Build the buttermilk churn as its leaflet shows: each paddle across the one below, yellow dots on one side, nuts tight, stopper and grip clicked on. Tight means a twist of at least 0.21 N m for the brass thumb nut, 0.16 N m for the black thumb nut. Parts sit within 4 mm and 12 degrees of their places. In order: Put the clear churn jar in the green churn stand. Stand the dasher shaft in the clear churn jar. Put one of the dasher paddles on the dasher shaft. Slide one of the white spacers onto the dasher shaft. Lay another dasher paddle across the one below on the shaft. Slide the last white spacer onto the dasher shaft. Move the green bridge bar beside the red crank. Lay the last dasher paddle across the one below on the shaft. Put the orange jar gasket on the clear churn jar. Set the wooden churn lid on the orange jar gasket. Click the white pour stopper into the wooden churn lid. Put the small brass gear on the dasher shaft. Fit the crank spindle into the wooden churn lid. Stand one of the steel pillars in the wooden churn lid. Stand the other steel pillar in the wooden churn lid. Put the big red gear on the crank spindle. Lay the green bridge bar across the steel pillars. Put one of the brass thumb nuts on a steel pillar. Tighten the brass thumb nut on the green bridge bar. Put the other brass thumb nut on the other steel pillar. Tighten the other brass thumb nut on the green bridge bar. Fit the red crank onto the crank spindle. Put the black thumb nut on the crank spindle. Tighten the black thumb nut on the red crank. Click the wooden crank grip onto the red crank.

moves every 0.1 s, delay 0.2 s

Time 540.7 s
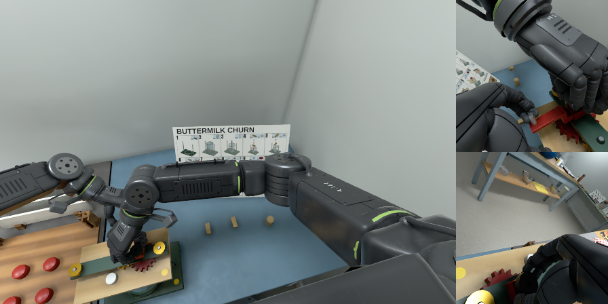C551 R444642286500600500430500429025t512520605i520557606m505558605r491533556l482532550e533597309 L435642302511588454403500476040t512487604i520435606m505434605r492467555l482467550e383570259

R501498498500571502500t503520494i498490497m500493497r500500497
R500498499501568502500t503514496i499492498m500494498l501500499e498531468
R500497499501549502500t502504500i500497500m500498500r500500501l500501500
R500498499501522501500t501499500i501500500m500501500l499500501e495504494
R501499499501486500500t500498500i500501500m500501500 Lm499501499
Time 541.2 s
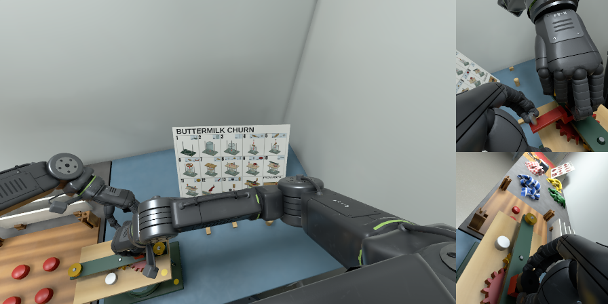C551 R444642286501600499401501514022t510523604i520557605m505558604r492533553l482533548e540609300 L435642302511588454403500476040t512487604i520435606m506434605r492467555l482467550e382570259

R501500500501456500500t501498500i500502500m500502500
R502499501500438500500t501497500i499502500m500502500
R502498501499431500500t500496500i500504500m500504500 Lm500499500
R501497501499429500500t500497500 Lm500499501
R500497500498433501500t501504500i499496500m500497500r500501501l501500501
